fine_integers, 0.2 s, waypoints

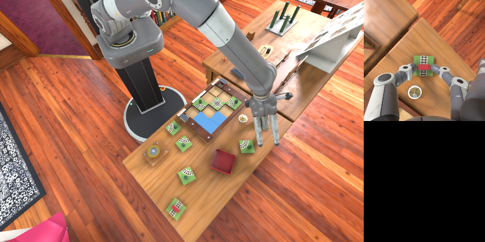R 675 397 43, 26 22 -94, 83 -55 10, 35, tips 0 -31 176, 30 125 157, 0 27 178, -30 124 157. Base. Camera 835 -41 753, -43 14 -89, 47 88 -9
67536,39694,4266,-26547,-14496,-5159,3477,0,-3085,17584,3034,12474,15664,0,2723,17844,-3034,12430,15714,0,0,0

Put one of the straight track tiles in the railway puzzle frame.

67602,39791,3885,-26545,-14474,-5213,2529,0,-2582,17584,3034,12462,15714,0,2124,17844,-3034,12521,15678,-24,1,2
